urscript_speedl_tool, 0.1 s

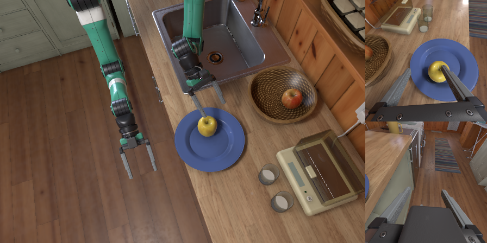R -204 989 296, 26 54 -80, -95 0 -31, 80. L 60 918 515, 42 72 -55, -79 0 -61, 80. Base. Camera 1940, -5 89 45, 100 6 0

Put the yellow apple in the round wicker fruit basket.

speedl(in_tool([0.000, 0.000, 0.000, 0.00, 0.00, 0.00]), a=5) # right
rq_move(0) # right
speedl(in_tool([-0.034, 0.096, -0.023, -0.11, -0.04, 0.18]), a=5) # left
rq_move(0) # left
set_base([0.000, 0.000, 0.00])
